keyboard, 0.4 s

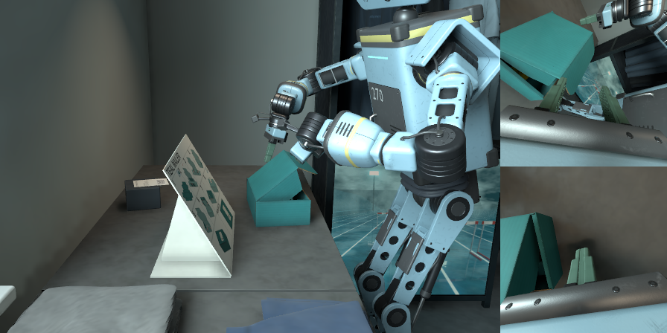R 67 415 1661, -26 96 -7, -20 2 98, 0. L 167 305 1318, 4 46 89, 67 -67 32, 56. Base. Camera 540, 0 26 97, 100 -1 0

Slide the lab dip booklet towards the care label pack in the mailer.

R> d7 f1 w2 e3 L> d3 f45 s6 i21 q8 l20
